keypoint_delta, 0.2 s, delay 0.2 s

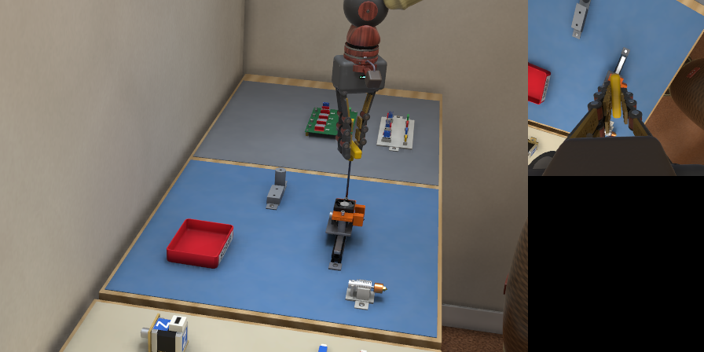R 199 652 1528, -1 100 1, 97 0 25, 14. Camera 844, 2 43 90, 100 -4 0

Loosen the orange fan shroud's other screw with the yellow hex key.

R500500500519500521483499477
